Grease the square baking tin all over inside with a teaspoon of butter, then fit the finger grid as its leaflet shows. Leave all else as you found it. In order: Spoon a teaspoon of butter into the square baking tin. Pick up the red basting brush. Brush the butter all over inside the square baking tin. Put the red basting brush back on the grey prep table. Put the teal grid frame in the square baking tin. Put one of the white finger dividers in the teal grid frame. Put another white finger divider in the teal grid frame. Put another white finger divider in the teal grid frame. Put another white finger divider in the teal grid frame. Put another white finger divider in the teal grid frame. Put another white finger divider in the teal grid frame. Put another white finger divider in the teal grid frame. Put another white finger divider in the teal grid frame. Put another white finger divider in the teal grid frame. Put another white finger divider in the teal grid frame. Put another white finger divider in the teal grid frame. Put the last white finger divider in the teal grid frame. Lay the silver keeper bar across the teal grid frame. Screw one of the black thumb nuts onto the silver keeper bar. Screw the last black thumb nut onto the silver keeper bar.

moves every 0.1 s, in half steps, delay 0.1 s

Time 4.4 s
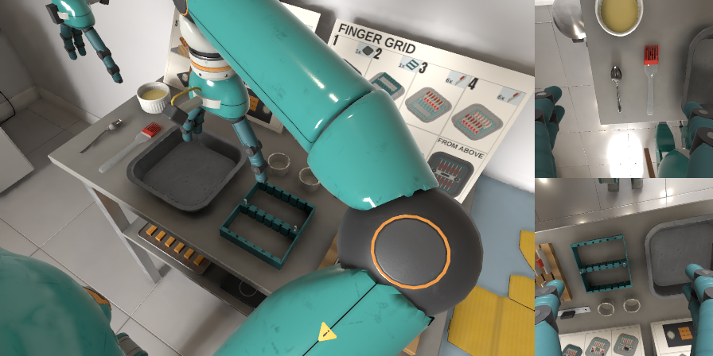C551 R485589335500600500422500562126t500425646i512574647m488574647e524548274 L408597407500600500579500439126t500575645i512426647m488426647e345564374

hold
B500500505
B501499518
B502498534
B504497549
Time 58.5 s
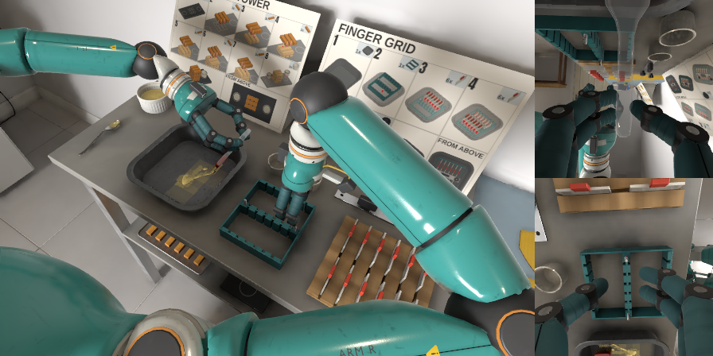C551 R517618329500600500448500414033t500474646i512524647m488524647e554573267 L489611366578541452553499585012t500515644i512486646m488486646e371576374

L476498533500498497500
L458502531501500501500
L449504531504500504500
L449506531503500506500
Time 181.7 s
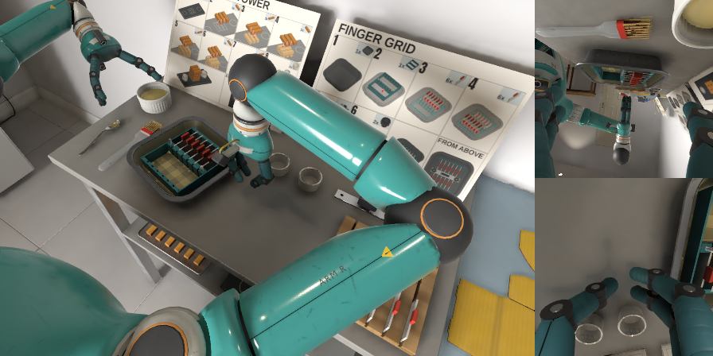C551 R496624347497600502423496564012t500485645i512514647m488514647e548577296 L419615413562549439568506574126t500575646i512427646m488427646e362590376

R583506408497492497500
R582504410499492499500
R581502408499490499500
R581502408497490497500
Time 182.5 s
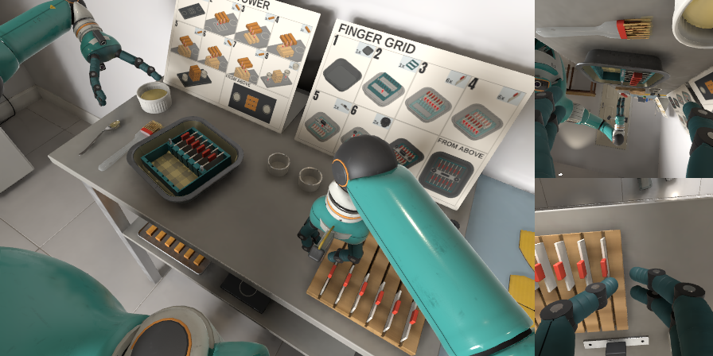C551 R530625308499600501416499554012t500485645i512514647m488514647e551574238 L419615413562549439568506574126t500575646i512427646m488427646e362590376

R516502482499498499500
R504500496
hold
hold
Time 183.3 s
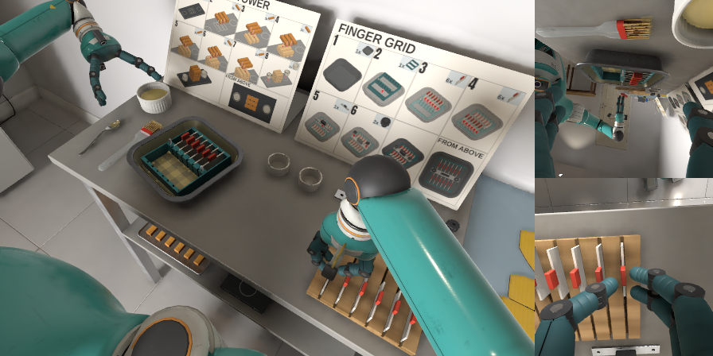C551 R533630305500600500415500553012t500485645i512514647m488514647e548574232 L419615413562549439568506574126t500575646i512427646m488427646e362590376

R500518500i500495500m500495500
R503508500t500504500i500495500m500495500
Rt500504500i500495500m500494500
R501498499t500502500i500495500m500494500
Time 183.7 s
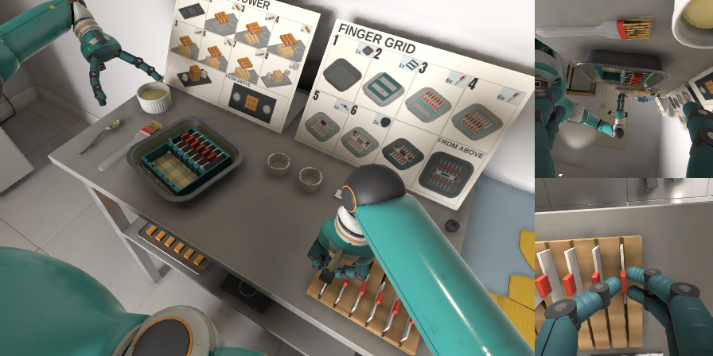C551 R533633305500600500415500553004t500489645i512510647m488510647e548573232 L419615413562549439568506574126t500575646i512427646m488427646e362590376

Rt500501499i500499499m500499499
Rt500505498i500497498m500497498
Rt500510496i500494497m500494497
Rt500511495i500492497m500492497
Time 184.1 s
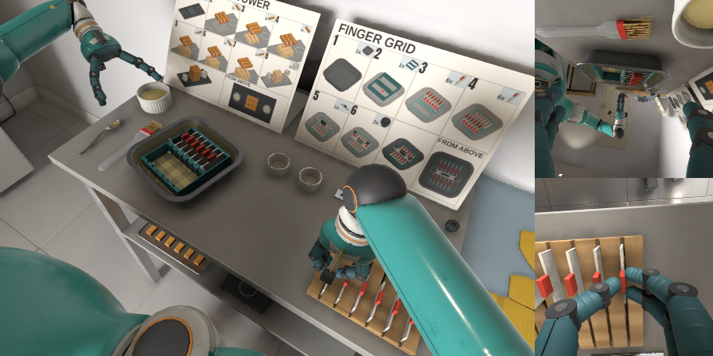C551 R533633305500600500415500553003t500489645i512509646m488509647e548573232 L419615413562549439568506574126t500575646i512427646m488427646e362590376

R500496500
R500480500t500510495m500491496
R496462501t500510496i500492497
R475454514
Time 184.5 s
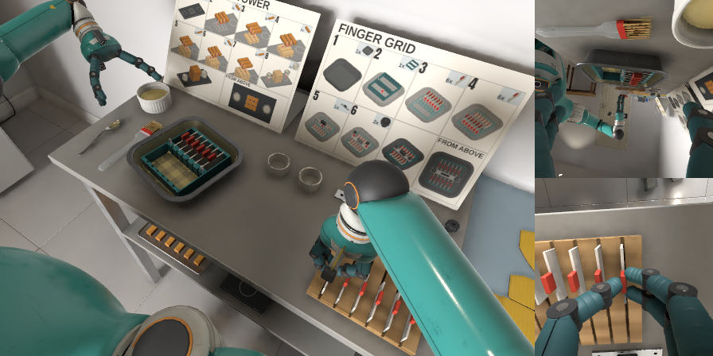C551 R533630305500600500415500553001t500490645i512509647m488509647e548573232 L419615413562549439568506574126t500575646i512427646m488427646e362590376

R449454531
R421460551
R401466562
R394474569500502500500
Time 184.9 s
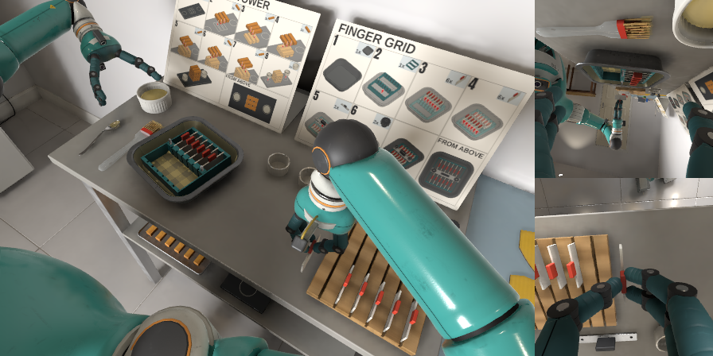C551 R520620313500600500415500553001t500490645i512508647m488508647e552574244 L419615413562549439568506573126t500575646i512427646m488427646e362590376

R395482573500504500500e503502658
R397492578503508500500e483498656
R397498581506508500500e466494647
R397502583506508500500e452498641
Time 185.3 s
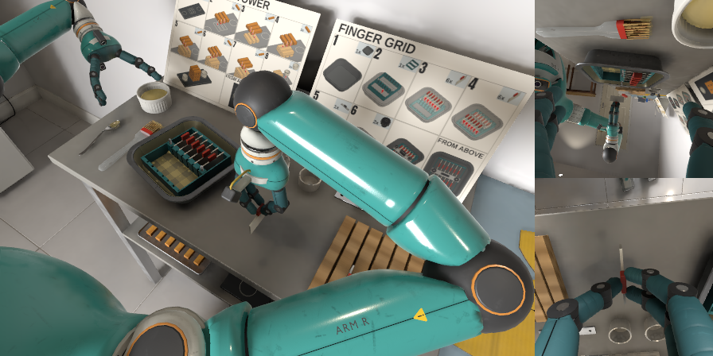C551 R494617332501600502418500557001t500490645i512509647m488508647e551574286 L419615413562549439568506573126t500575646i512427646m488427646e363590376

R398502585506510500500e439498631
R398504582506510500500e426494619
R398502582507510499500e419492606
R398502582507510499500e411490595
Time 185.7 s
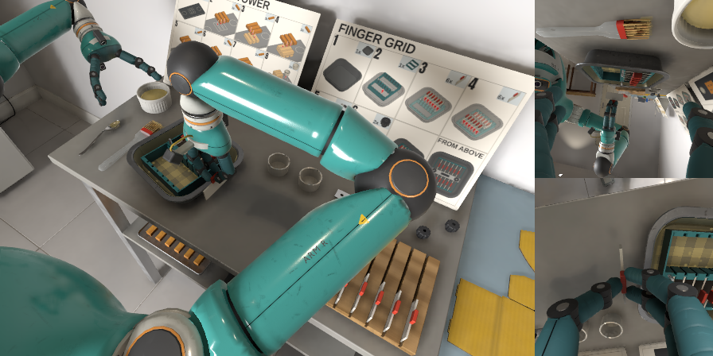C551 R475617348503600505421499562001t500490645i512509647m488508647e540573307 L419615413562549439568506573126t500575646i512427646m488427646e362590376

R400502583506508500500
R400502583506508500500
R401502582507508499500
R414506572507508499500
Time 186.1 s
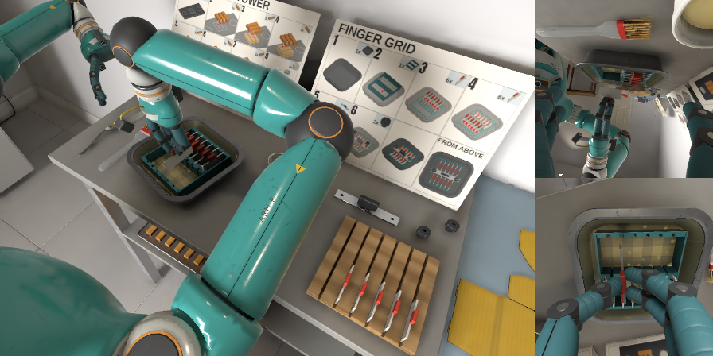C551 R452618367504600508426498567001t500490645i512509647m488508647e518572327 L419615413562549439568506573126t500575646i512427646m488427646e362590376

R431514558506506500500
R462526535504504501500
R487532516e492508506
R501522504e506506500
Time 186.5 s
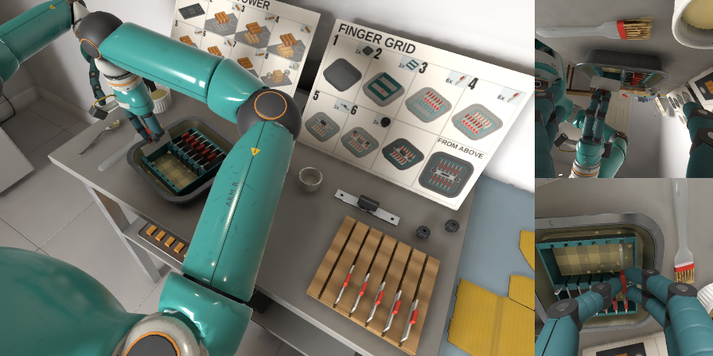C551 R440622377506599511429496570001t500490645i512509647m488508647e502574336 L419615413562549439568506573126t500575646i512427646m488427646e362590376

R501508499
hold
hold
R501504501
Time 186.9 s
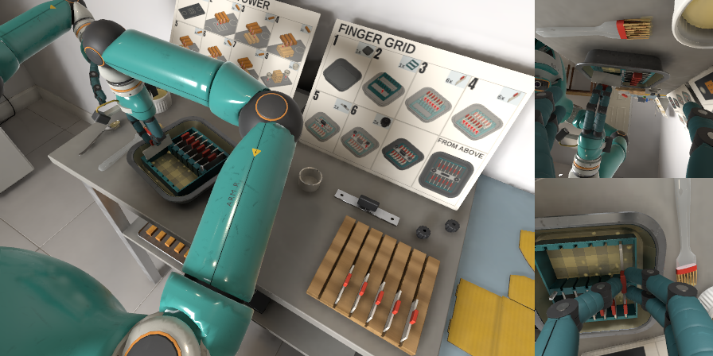C551 R440624377505599511429496570001t500490645i512509647m488508647e502574336 L419615413562549439568506574126t500575646i512427646m488427646e362590376

R501508501
R500512500
R500510500
R499506499
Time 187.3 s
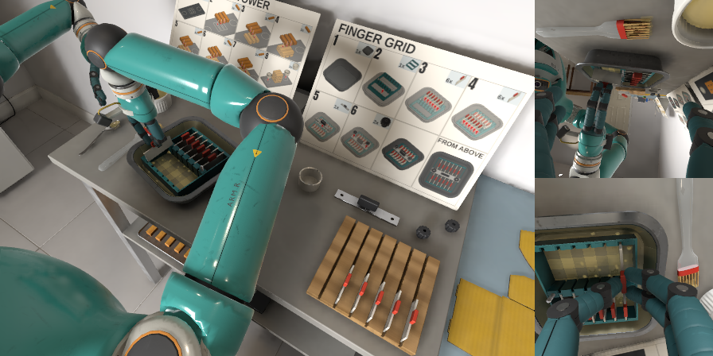C551 R440626377505599511429496570001t500490645i512509647m488508647e502575336 L419615413562549439568506574126t500575646i512427646m488427646e362590376

R497504497
R499504499496500504500
R503504503492500508500
R506506506489500511500
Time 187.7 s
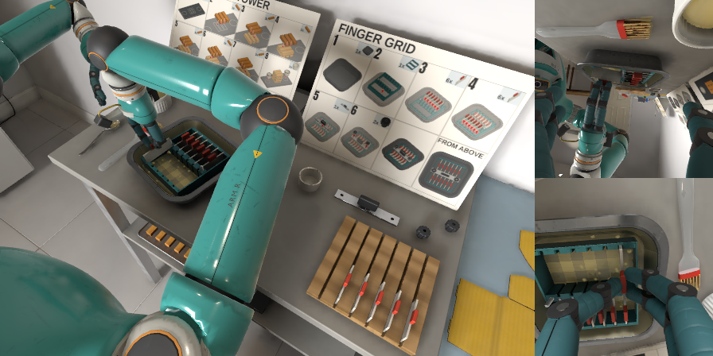C551 R439627377503600509429496570001t500490645i512509647m488508647e502576336 L419615413562549439568506574126t500575646i512427646m488427646e362590376

R506508506489500511500
R504510507493500507500
R503512503
R500510500
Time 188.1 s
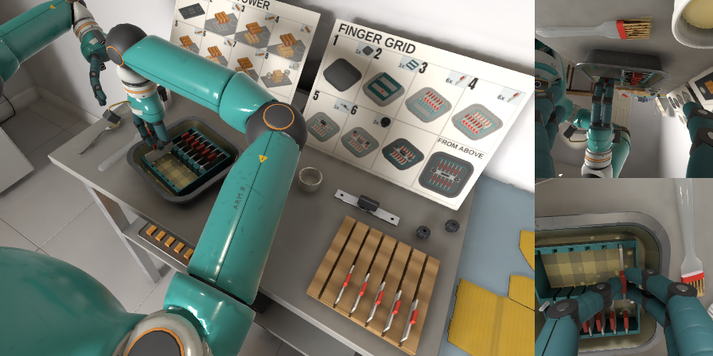C551 R440629378497600503429496570001t500490645i512509647m488508647e504580336 L419615413562549439568506574126t500575646i512427646m488427646e362590376

R500508500
hold
hold
hold
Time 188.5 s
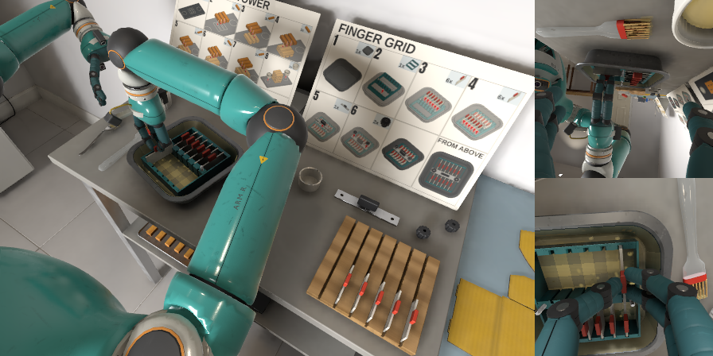C551 R440630378497600503429496570001t500490645i512509647m488508647e505581336 L419615413562549439568506574126t500575646i512427646m488427646e362590376

R500498500t500505498i500496498m500496498
Rt500501500i500499500m500499500
R500496500t500498500i500502500m500501500
Rt500497500i500503500m500503500
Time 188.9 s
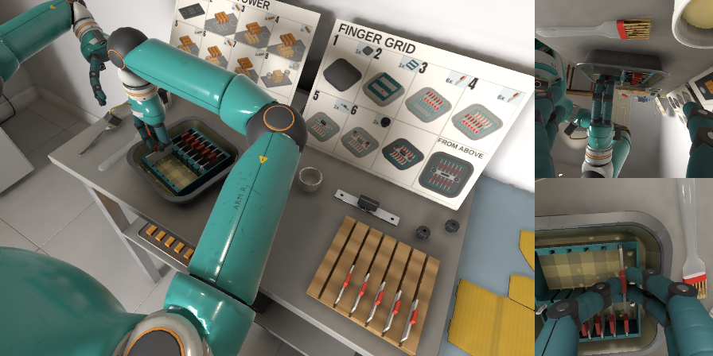C551 R440630378497600503429496570003t500490646i512509647m488509647e505581336 L419615413562549439568506574126t500575646i512427646m488427646e362590376

R500498500t500496500i500504500m500504500
R500494500t500495500i500505500m500505500
R501478499t500497500
R507464496t500499500i500502500m500502500
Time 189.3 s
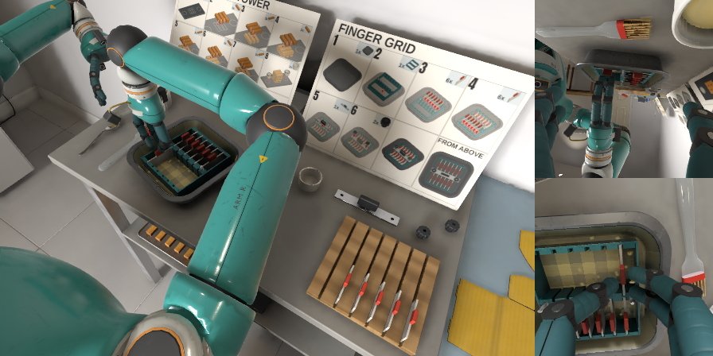C551 R440629378497600503429496570011t500485646i512513647m488513647e504580336 L419615413562549439568506574126t500575646i512427646m488427646e362590376

R530466479500498500500
R554478458500496500500e558484470
R579492438499494499500e583494456
R596500427499494499500e599500441
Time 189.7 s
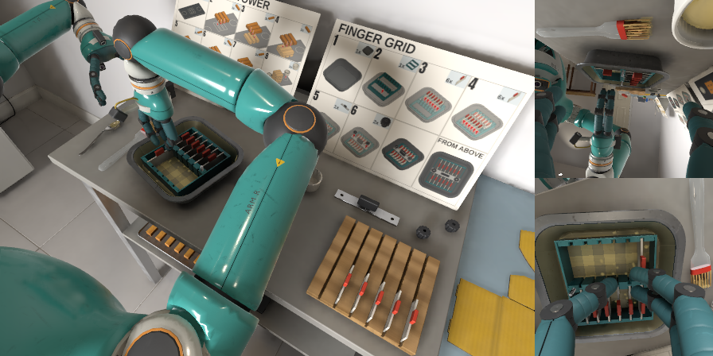C551 R449622371497600503428496569013t500485646i512515647m488515647e511577333 L419615413562549439568506574126t500575646i512427646m488427646e362590376

R602504424499494499500e600500428
R603506422499492499500
R602504421499492499500
R603504419499494499500
